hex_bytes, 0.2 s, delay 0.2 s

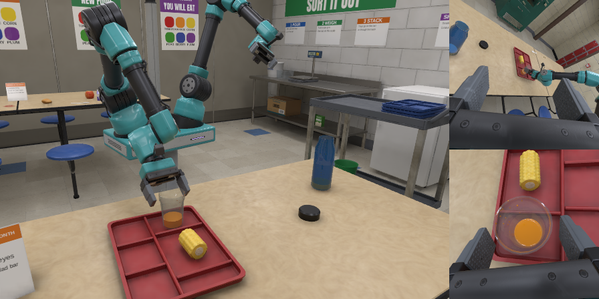R -148 409 810, 47 64 -61, -79 0 -61, 94. L 166 56 1389, 2 19 -98, -80 -59 -13, 94. Camera 500, 1 32 95, 100 -2 0

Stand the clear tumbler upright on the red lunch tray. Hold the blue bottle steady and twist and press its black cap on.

8EF6208898327DF7CC00077961A95977E7DA8BC000
